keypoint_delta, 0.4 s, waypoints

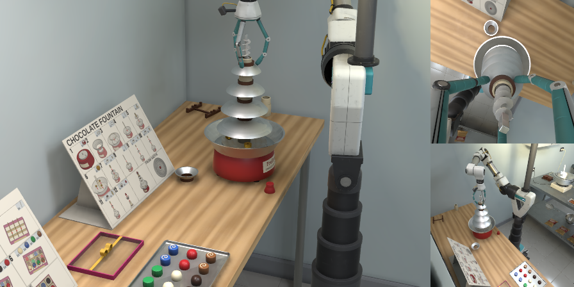R 103 684 2136, 0 100 1, 46 0 89, 56, tips 0 -35 198, 30 17 199, -30 17 199. Base. Camera 1078, 0 42 91, 100 0 0

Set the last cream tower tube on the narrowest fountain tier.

R500494501498500494503500504t500498501i502501500m498501500 B500500500
